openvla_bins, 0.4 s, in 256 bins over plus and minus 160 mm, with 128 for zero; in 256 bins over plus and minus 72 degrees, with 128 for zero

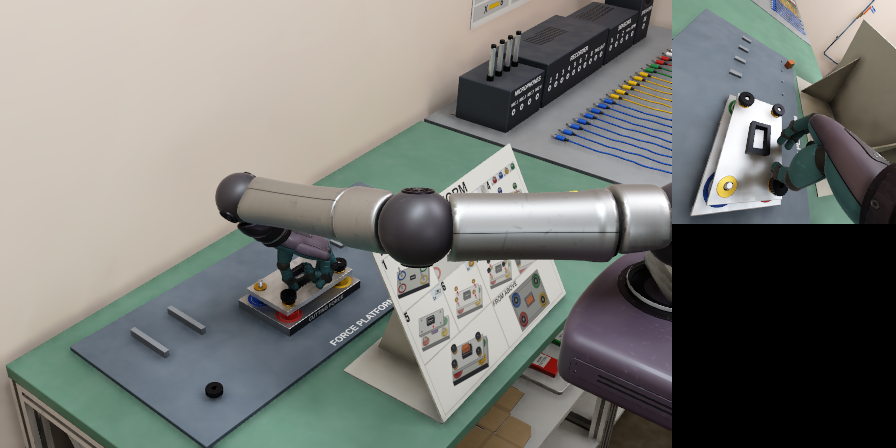R -55 102 1491, -1 85 53, 90 -23 38, 29, tips 16 29 123, 24 73 126, 6 73 125, -10 40 66, -21 39 60. Base. Camera 951, 1 -85 -53

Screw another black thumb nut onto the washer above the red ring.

134 130 125 128 128 128 105 127 122 129 128 128 128 128 128 128 128 128 128 128 128 128 128 128 128
